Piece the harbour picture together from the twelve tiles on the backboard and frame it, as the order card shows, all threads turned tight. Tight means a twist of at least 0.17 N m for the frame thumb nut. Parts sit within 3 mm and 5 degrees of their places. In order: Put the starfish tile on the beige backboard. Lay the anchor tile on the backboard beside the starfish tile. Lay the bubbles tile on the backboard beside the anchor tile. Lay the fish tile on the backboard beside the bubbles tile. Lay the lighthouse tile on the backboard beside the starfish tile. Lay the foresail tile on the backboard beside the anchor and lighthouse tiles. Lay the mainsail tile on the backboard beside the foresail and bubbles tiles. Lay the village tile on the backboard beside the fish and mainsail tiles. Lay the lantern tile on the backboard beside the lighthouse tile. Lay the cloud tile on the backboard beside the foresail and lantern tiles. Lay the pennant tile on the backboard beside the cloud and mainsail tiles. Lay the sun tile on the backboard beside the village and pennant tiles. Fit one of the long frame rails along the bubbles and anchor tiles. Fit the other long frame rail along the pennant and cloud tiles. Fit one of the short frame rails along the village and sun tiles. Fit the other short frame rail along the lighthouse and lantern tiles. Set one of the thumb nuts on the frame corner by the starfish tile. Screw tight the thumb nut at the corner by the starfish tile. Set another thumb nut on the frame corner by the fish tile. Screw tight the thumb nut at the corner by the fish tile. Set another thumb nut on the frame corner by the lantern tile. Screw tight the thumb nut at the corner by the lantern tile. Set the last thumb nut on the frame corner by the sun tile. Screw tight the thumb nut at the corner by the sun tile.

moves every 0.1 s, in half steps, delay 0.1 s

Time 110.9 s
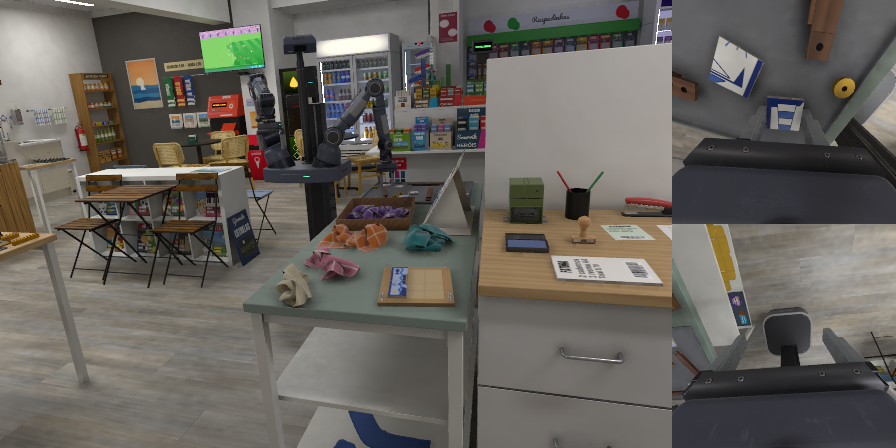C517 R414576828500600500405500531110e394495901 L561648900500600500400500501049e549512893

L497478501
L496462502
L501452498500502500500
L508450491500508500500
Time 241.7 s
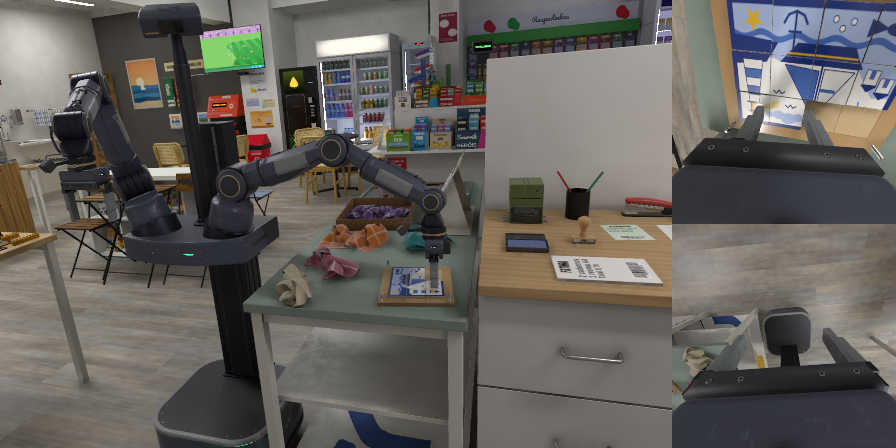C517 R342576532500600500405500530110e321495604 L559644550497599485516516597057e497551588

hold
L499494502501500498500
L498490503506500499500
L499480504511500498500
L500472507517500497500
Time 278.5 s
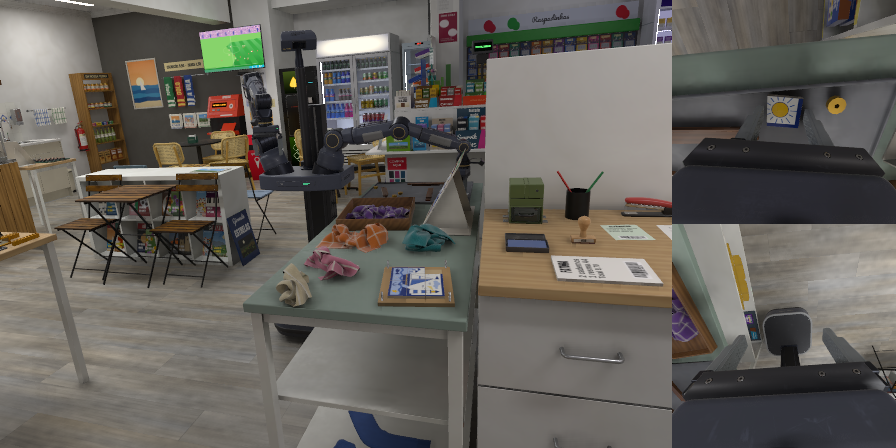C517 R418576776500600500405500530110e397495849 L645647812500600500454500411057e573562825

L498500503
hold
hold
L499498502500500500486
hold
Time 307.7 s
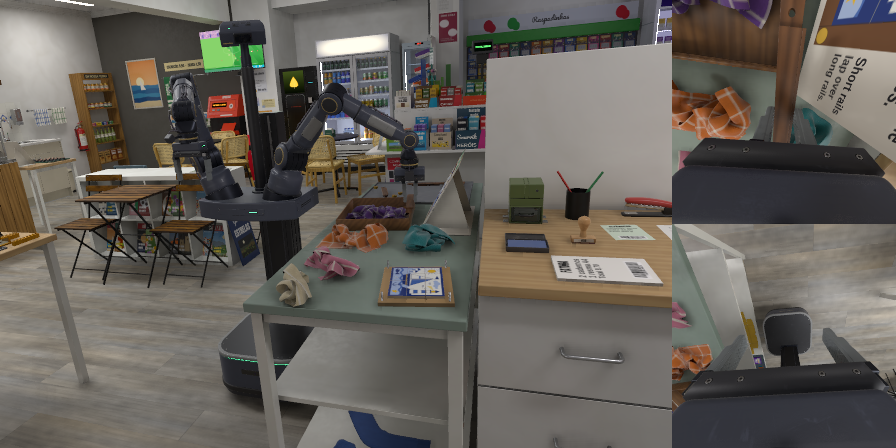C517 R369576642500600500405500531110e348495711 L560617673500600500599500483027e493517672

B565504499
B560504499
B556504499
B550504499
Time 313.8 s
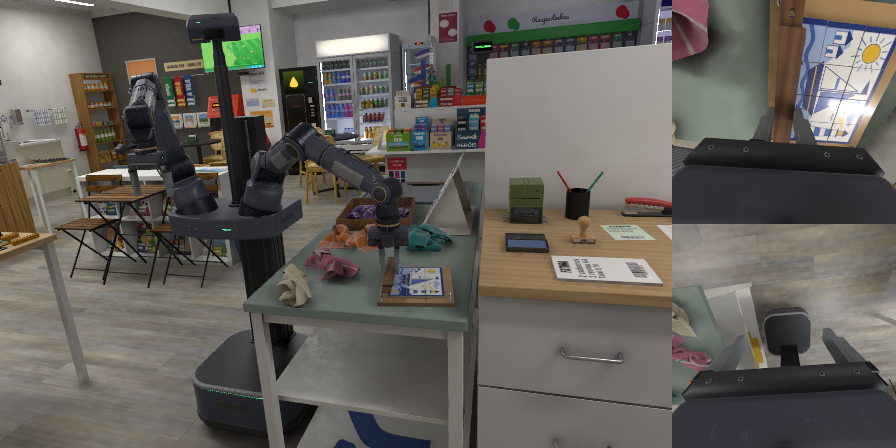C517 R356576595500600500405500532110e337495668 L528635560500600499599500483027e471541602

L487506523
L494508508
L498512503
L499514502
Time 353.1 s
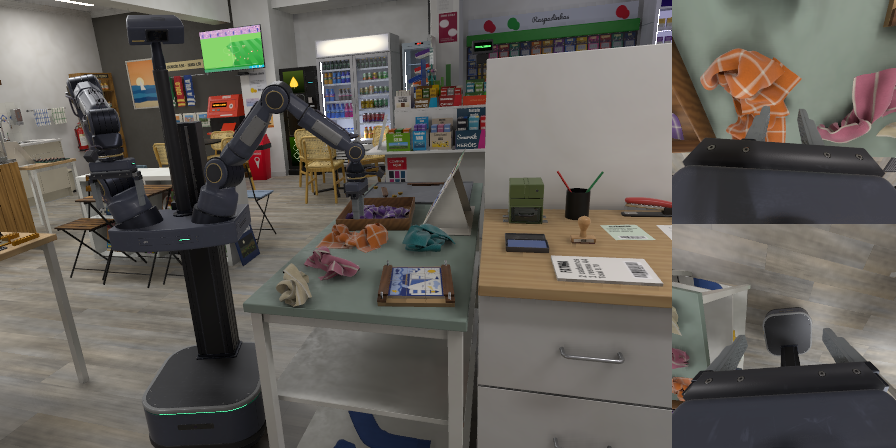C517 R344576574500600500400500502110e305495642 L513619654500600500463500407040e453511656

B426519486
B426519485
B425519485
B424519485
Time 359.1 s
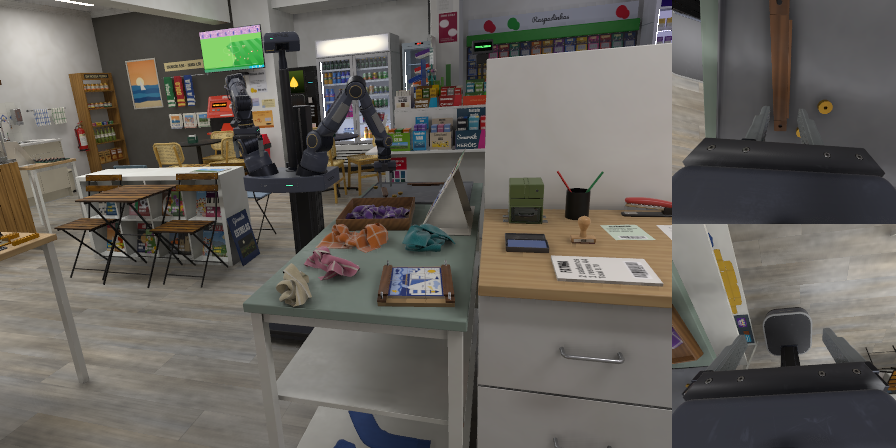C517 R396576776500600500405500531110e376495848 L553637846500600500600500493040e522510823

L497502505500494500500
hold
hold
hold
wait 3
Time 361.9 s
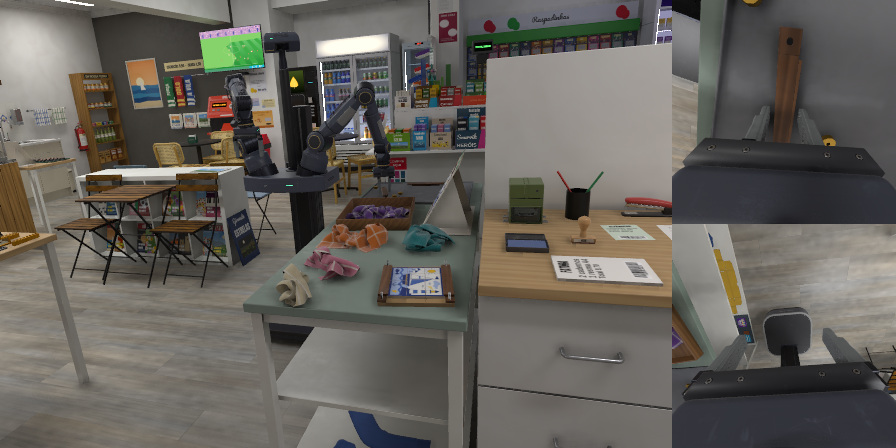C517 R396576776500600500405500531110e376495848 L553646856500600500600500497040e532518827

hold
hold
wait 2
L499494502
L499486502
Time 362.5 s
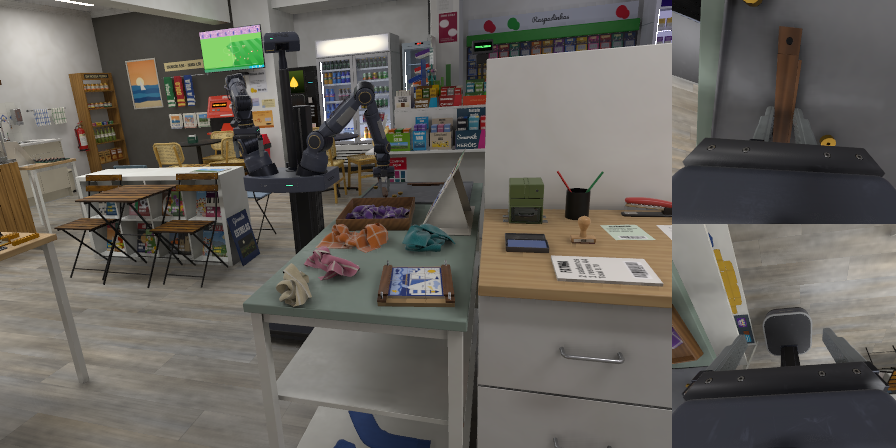C517 R396576776500600500405500531110e376495848 L553646856500600500600500497027e532517827

L499472502
L499458502
L501452496500504500500
L504452483499508502500
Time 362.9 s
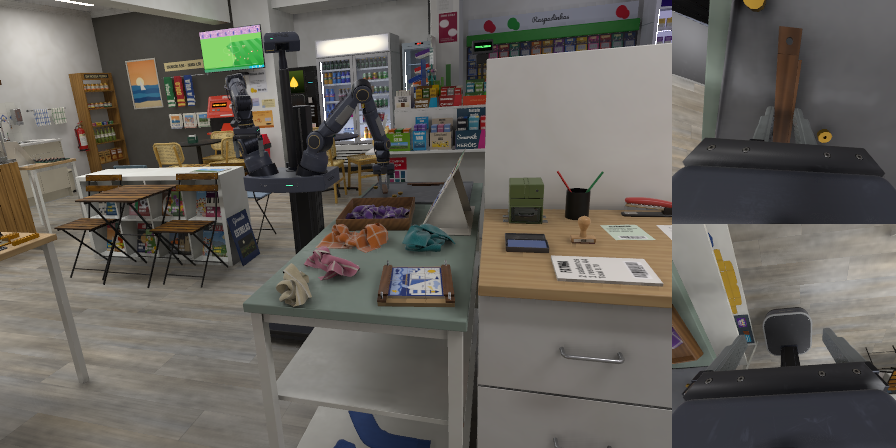C517 R396576776500600500405500531110e376495848 L553641856501600500600499497027e528514827

L514456461499518502500
L524456436500530500500
L532456413500540500500
L537452399500548500500
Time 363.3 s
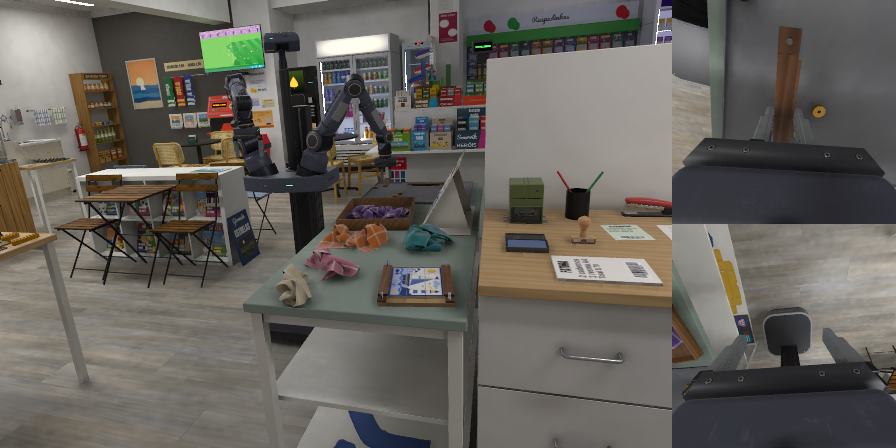C517 R396576776500600500405500531110e376495848 L556631848500600500599500484027e519507825

L540454394500550500500
L541458393500550500500
L540466394498550499500
L538472398498548499500
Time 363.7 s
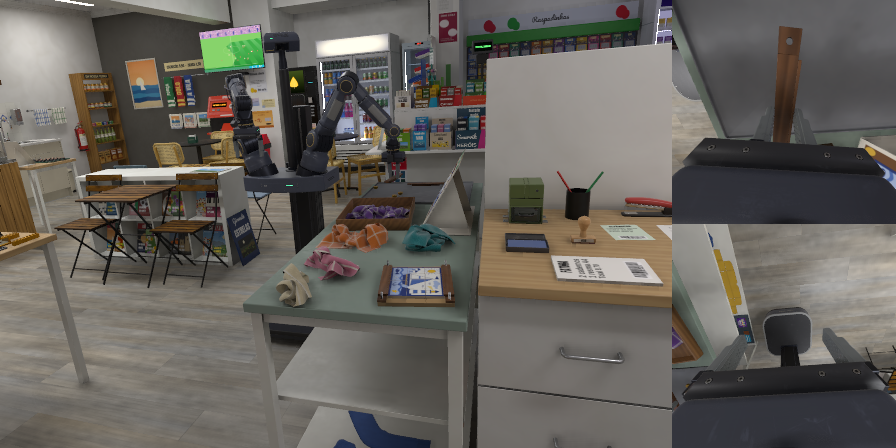C517 R396576775500600500405500531110e376495848 L565621822500600501584501446027e512505820

L533478409498542499500
L525484427500534500500
L516490455500522500500
L508494481498510499500
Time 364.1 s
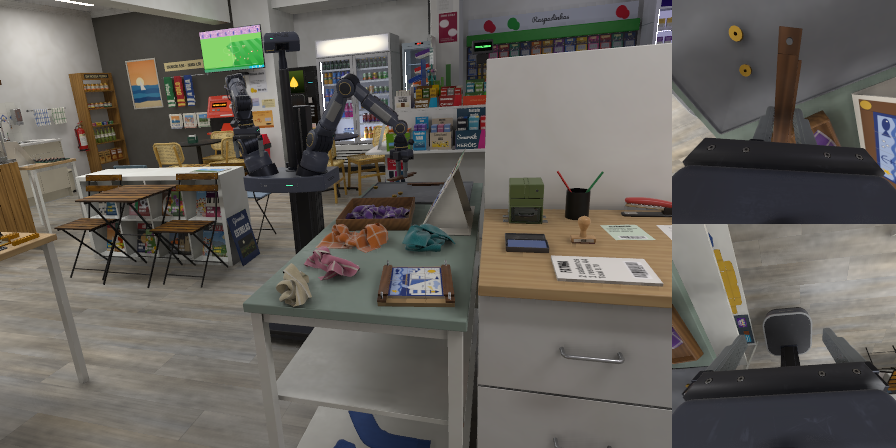C517 R396576775500600500405500531110e376495848 L572617805500600501567500426027e513507816

L502496494498504499500
hold
hold
hold
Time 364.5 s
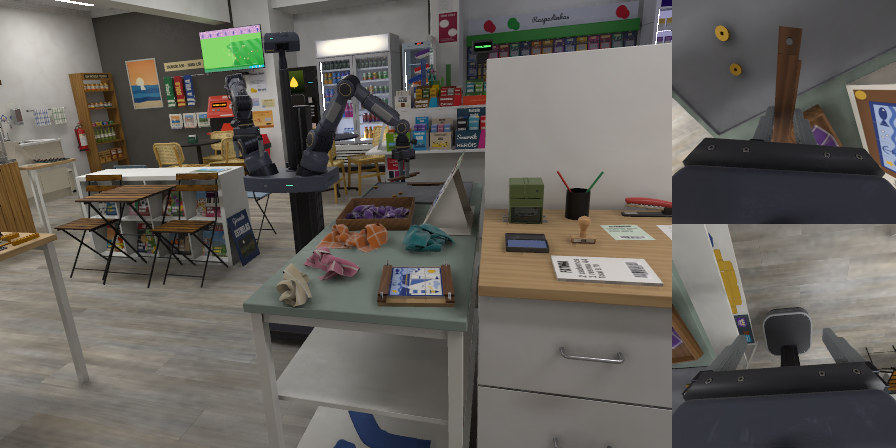C517 R396576776500600500405500531110e376495848 L573617802500600500563500423027e513508815

B501500500
B505501500
B512501500
B518502500
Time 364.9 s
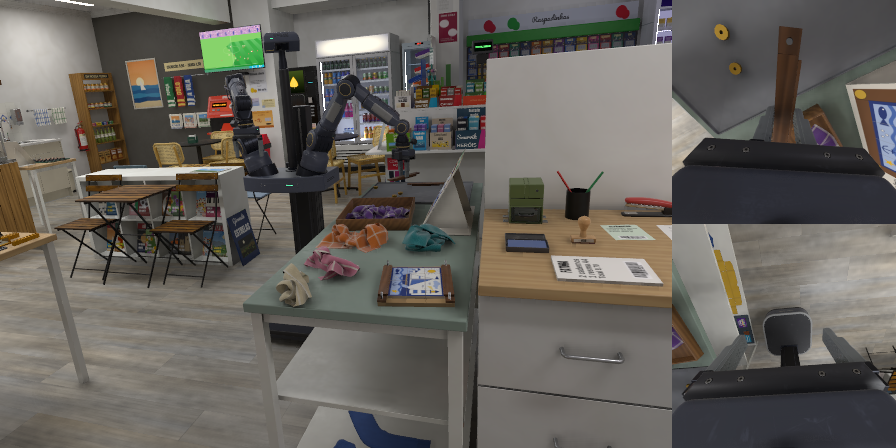C517 R396576774500600500405500531110e375495846 L572617801500600500563500423027e513508813

B524502500
B529503500
B535503500
L499498502 B541504500
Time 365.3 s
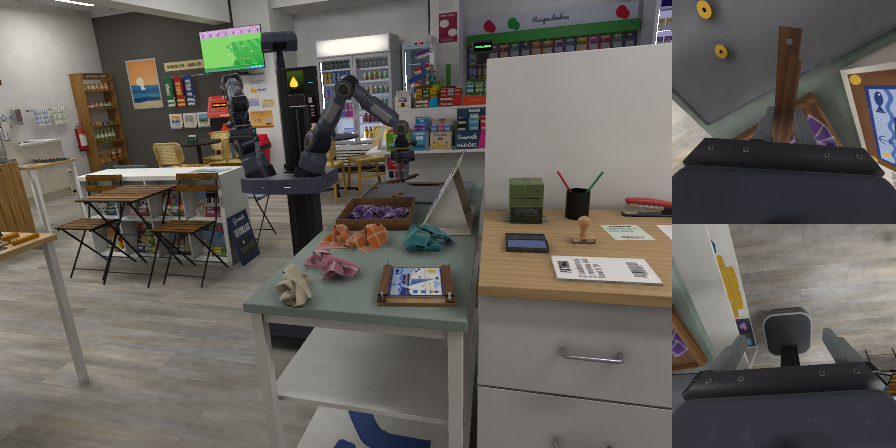C517 R394576764500600500405500531110e373495838 L570617791500600500563500423027e511508805

B546505500
B551506500
B555506500
B560506501
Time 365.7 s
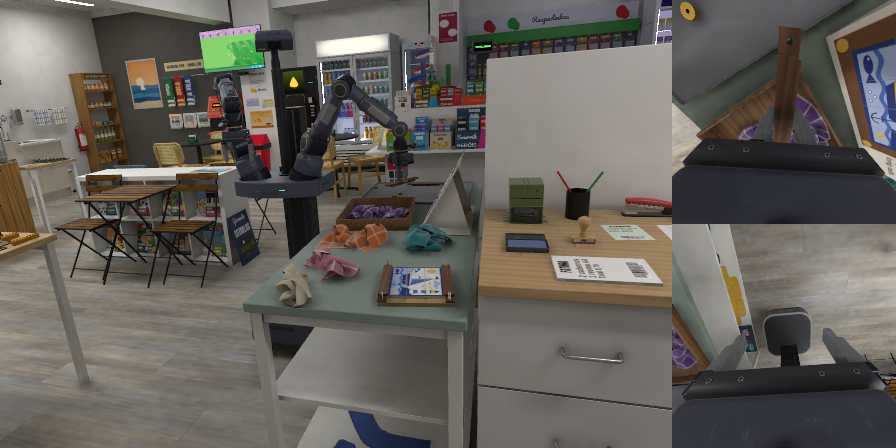C517 R389576741500600500405500531110e368495813 L566617768500600500564500423027e506508781

B563506500
B567507500
B568507500
B572507501
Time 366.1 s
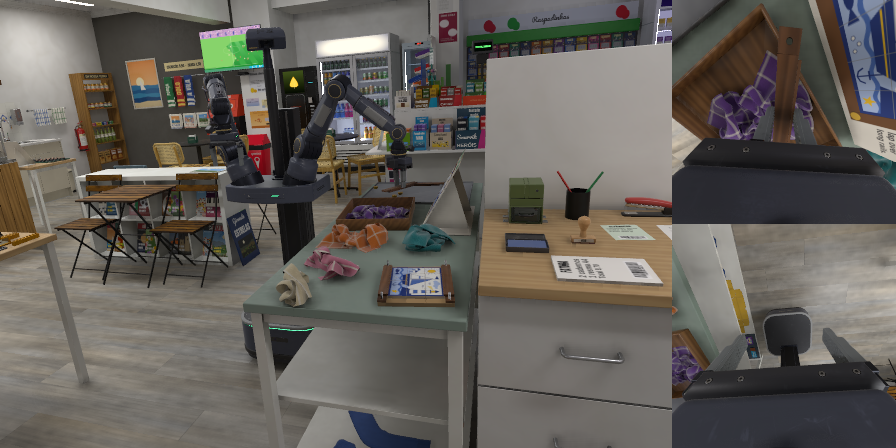C517 R384576717500600500405500531110e364495793 L560617744500600500564500423027e502508761

B573507500
B575508500
B574508500
B576508500
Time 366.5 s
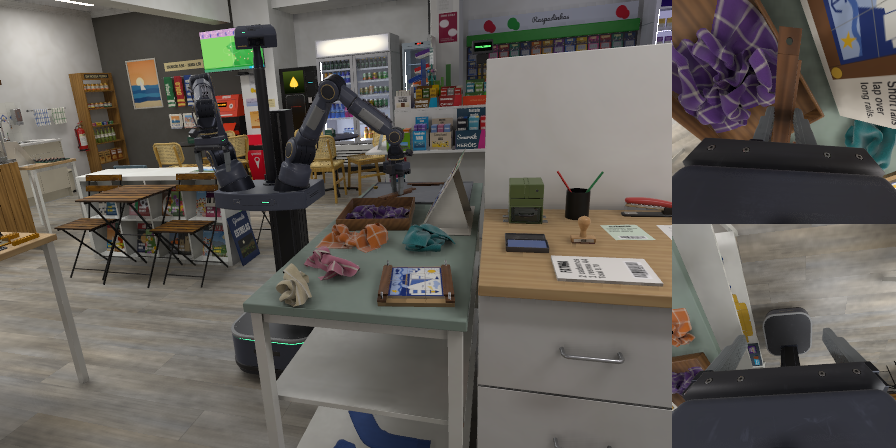C517 R377576683500600500405500530110e356495755 L553617710500600500564500423027e494508723

B575507500
B576508500
B572507500
B572507500
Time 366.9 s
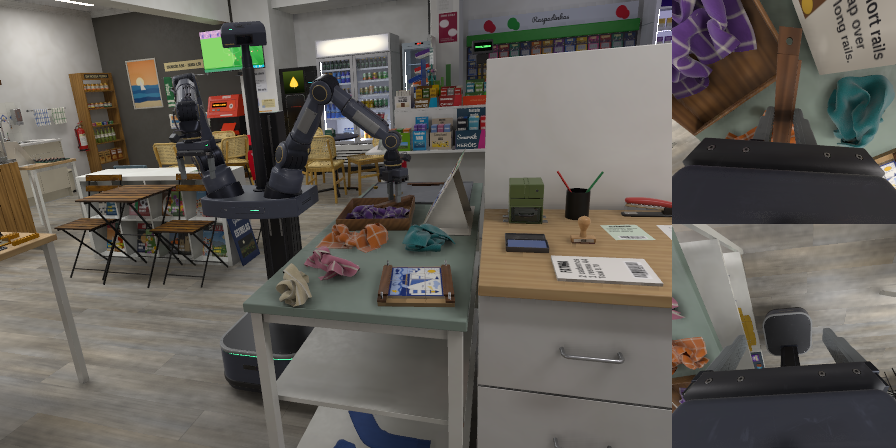C517 R371576655500600500405500530110e351495732 L547617682500600500564500423027e489508699

B568507501
B565507500
B564507500
B560506500
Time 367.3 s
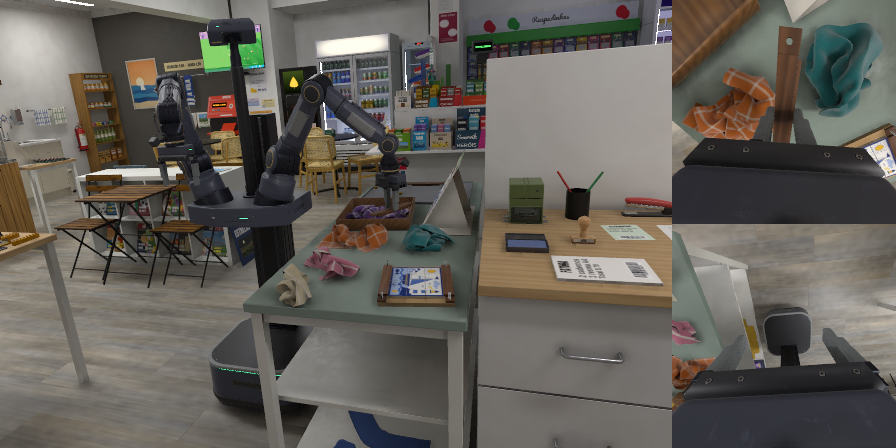C517 R364576624500600500405500530110e344495696 L541617651500600500564500423027e481508663

B555506500
B551505500
B546505500
B541504500
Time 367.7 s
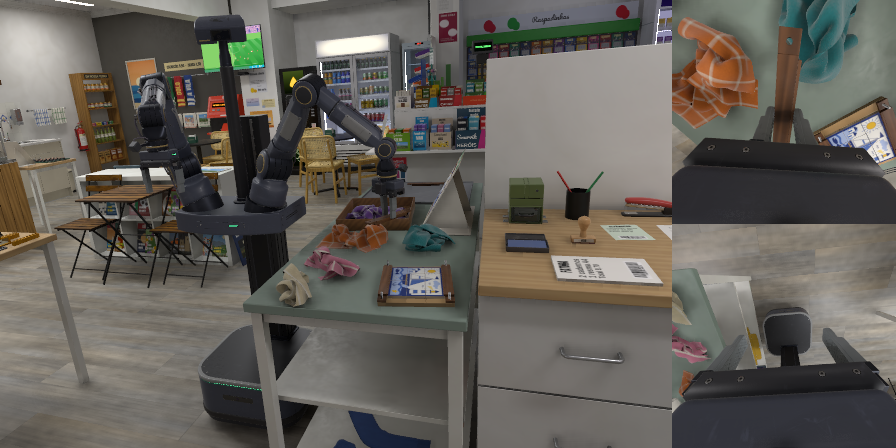C517 R360576604500600500405500530110e340495679 L537617631500600500564500423027e478508647

B536504500
B530503500
B524502500
B518501500
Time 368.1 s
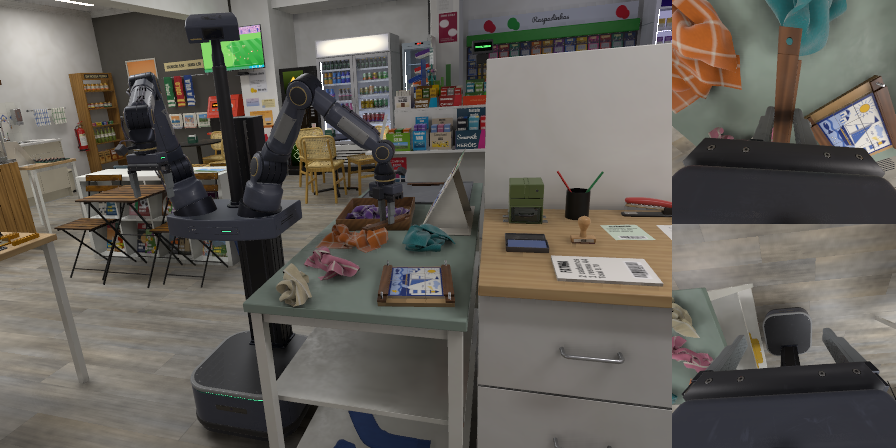C517 R357576590500600500405500530110e337495664 L534617617500600500564500423027e475508631

B512501500
B506501500
hold
hold
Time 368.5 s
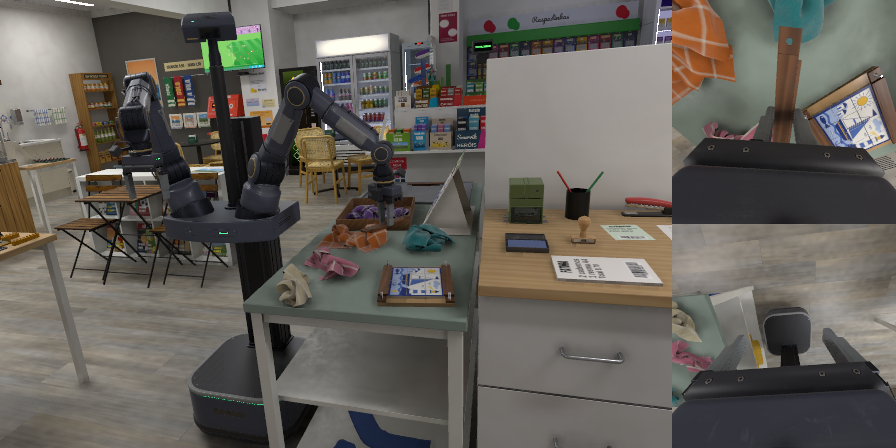C517 R357576586500600500405500530110e336495658 L533617613500600500564500423027e474508626

hold
hold
hold
hold
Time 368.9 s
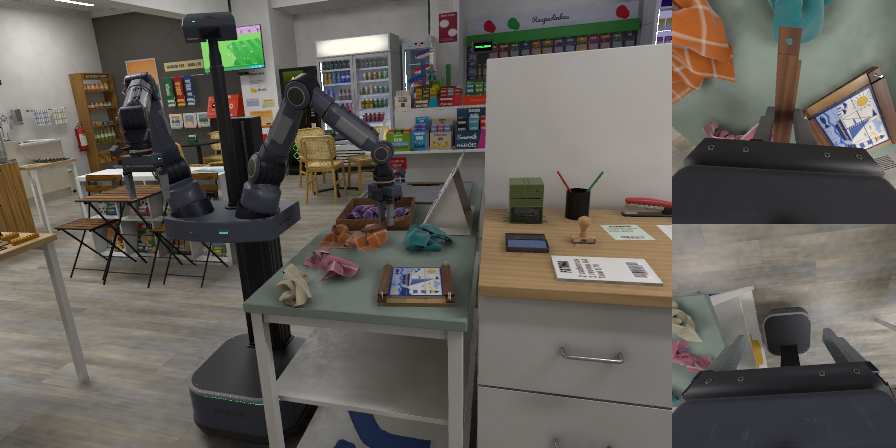C517 R356576585500600500405500530110e336495658 L533617613500600500564500423027e473508626

L501498498500504500500
L504500491500508500500
L511506473500520500500
L519512455500536500500
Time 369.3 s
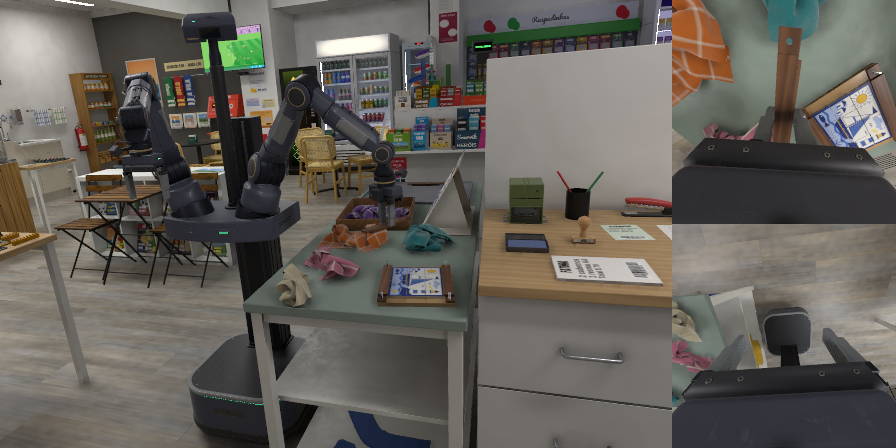C517 R356576586500600500405500530110e336495658 L534618610500600500558500419027e474510624

L529522432500552500500
L534534417500562500500
L538546412498566499500
L539556410498566499500
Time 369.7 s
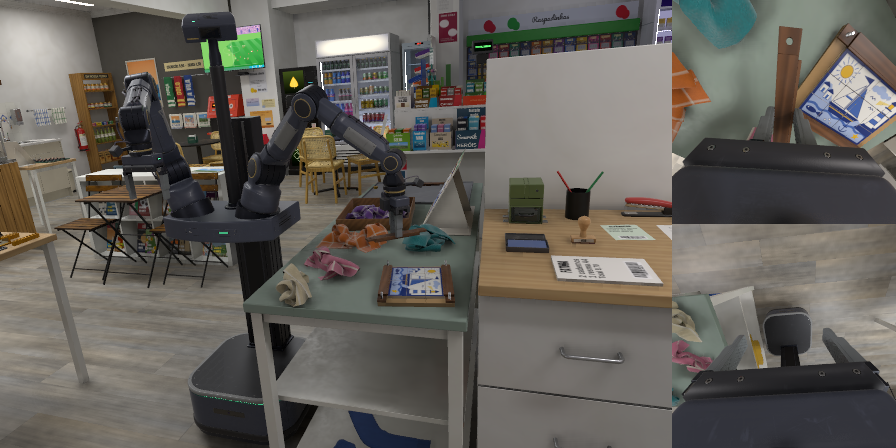C517 R356576585500600500405500530110e336495658 L540623596500600501525501403027e479517618

L532554428498556499500
L524546444498544499500
L515528464498528499500
L507512483498514499500
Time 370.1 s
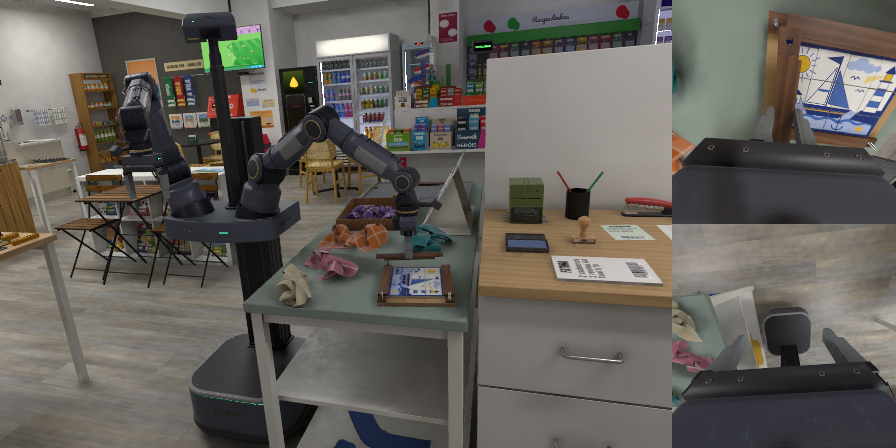C517 R357576585500600500405500530110e336495658 L547635580500600500486500401027e487534610

L502502497
L499500502
hold
hold
hold
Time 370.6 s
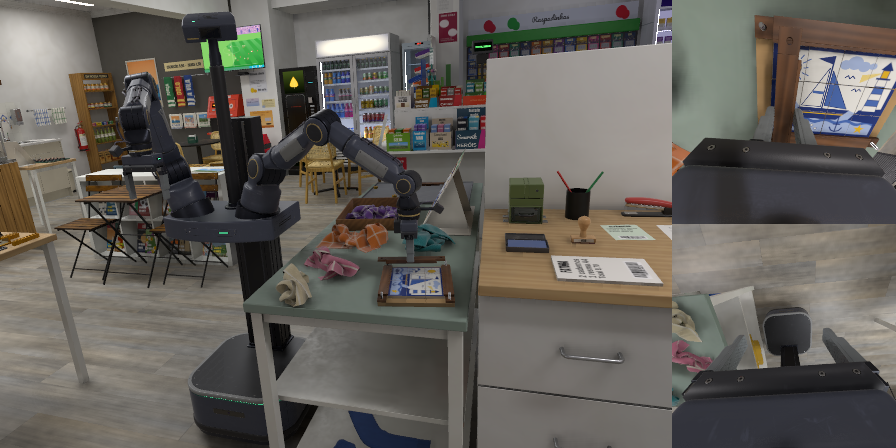C517 R356576586500600500405500530110e336495658 L547636579501600500483500401027e488535610

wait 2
L502496508
L509496516
L519498530
L523498537
L520500535
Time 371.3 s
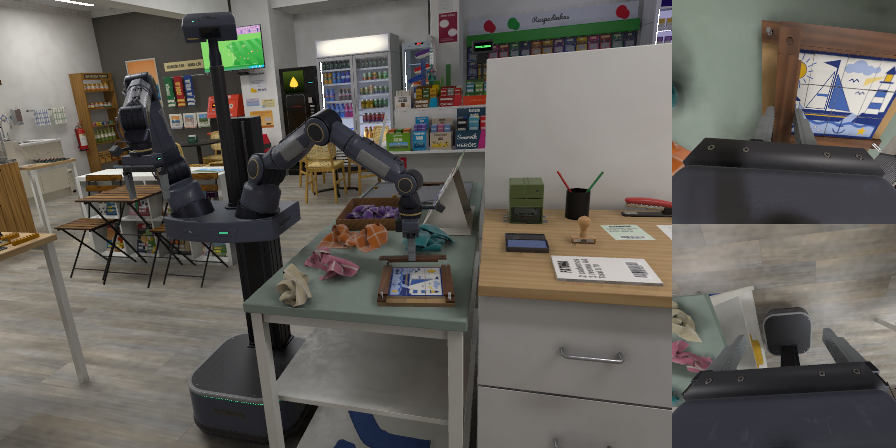C517 R356576586500600500405500530110e336495658 L549636582501600500484500401027e489535611

L512502525
L504506512502500501500
L501510506
L499514502
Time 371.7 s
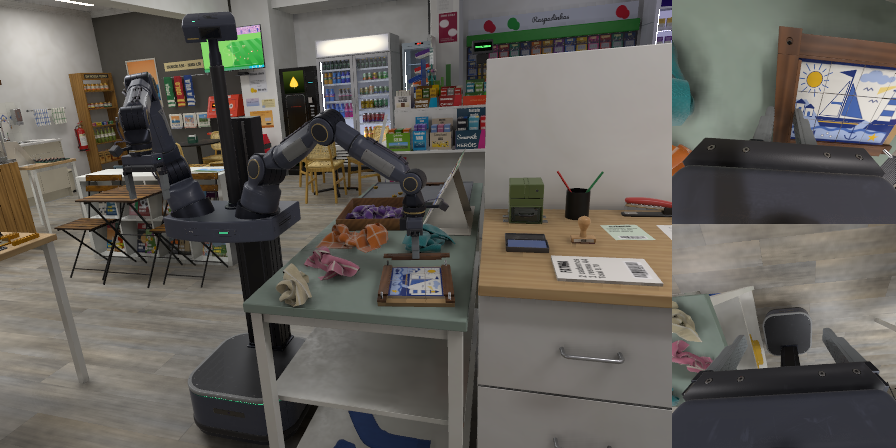C517 R356576586500600500405500530110e336495658 L552637587500600500483500401027e491537613

L501512503
L499512504
L498512503
L498516503
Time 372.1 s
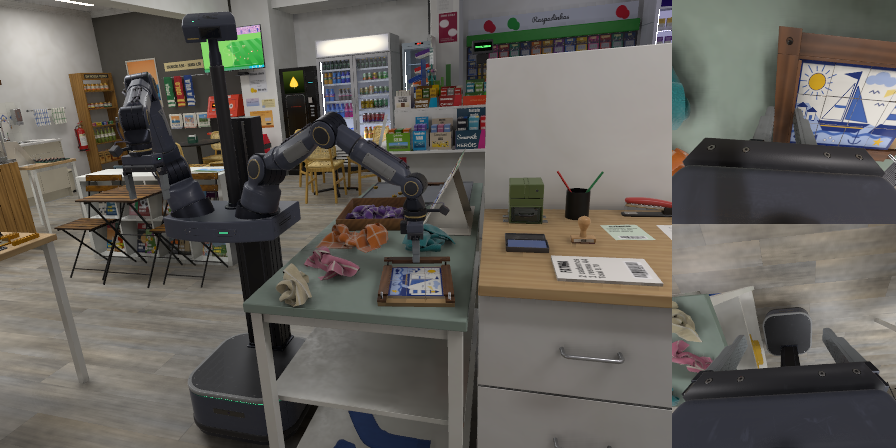C517 R356576586500600500405500530110e336495658 L553640587500600500483500401027e492538613

L499518504
L501512503
L501508503
L499504502
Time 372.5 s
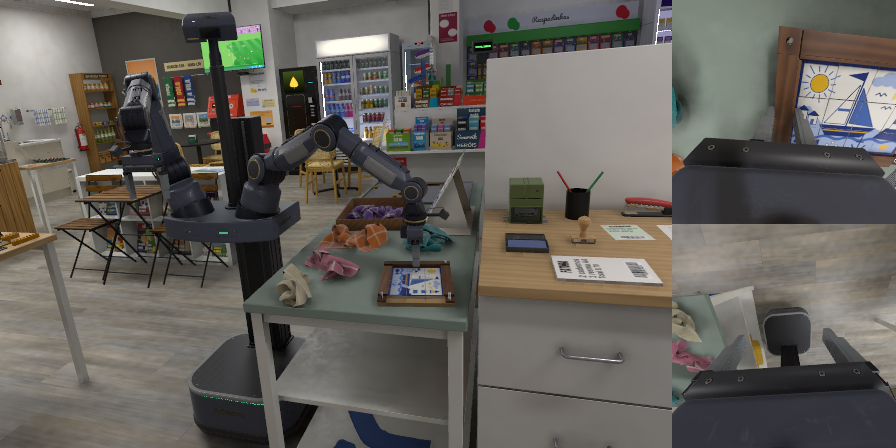C517 R357576585500600500405500530110e336495658 L552643587500600500483500401027e493540612

L498502503
hold
hold
hold
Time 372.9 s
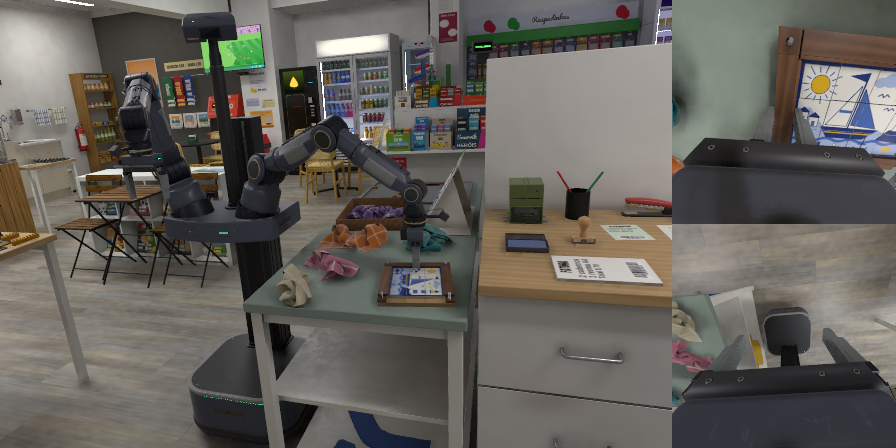C517 R356576586500600500405500530110e336495658 L552644587500600500483500401027e493541612

L499498502500500500513
hold
hold
hold
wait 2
